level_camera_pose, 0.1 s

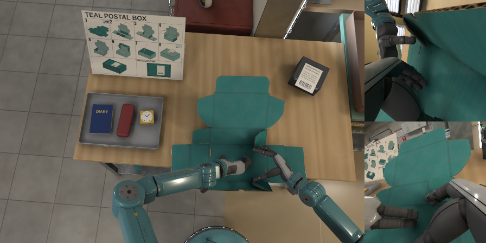R 288 1205 216, -86 50 7, 8 0 100, 96, tips 16 -11 123, 21 103 125, 4 104 126. L 206 1233 242, 10 82 57, -99 3 13, 66, tips 13 -7 124, 18 -88 125, 4 -88 125. Base. Camera 1249, 0 95 31, 100 0 0
R572801304414550507508500600096t500500500i500500500m500500500 L552808311510582557401503513066t500500500i500500500m500500500 B500500500

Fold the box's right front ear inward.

R575791305416554505503496600077t499513501i500488501m500489500 L549800310511585552401507508091t502516500i502486501m500485501
